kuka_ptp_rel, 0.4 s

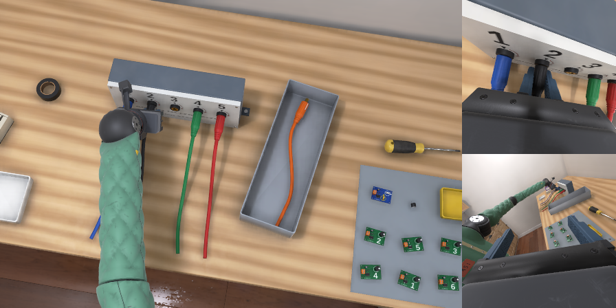R joints 29 26 -6 133 -74 75 -5, 549 -93 338, -4 99 -11, 95 0 -30, 110. L joints 47 83 -52 65 -73 52 -21, 740 962 70, 58 -7 -81, 6 -99 13, 21. Torso joints 604. Camera 251 672 1280, 33 5 -94, 22 -98 2

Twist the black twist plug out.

L: PTP_REL {A1 -0.60, A2 -3.29, A3 3.48, A4 -8.73, A5 14.58, A6 9.25, A7 -4.60}
L: GRIP(9.7)
